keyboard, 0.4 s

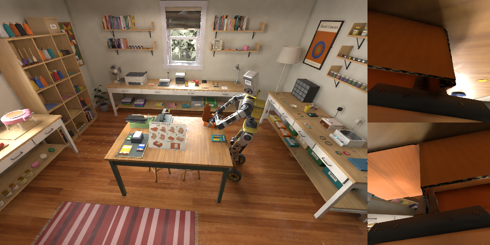R 431 1202 1906, -54 81 23, -39 1 -92, 2. L 331 1213 1700, -50 83 22, -46 -4 -89, 17. Base. Camera 1234, 0 56 83, 100 0 0

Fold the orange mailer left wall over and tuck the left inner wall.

L> a1 f5
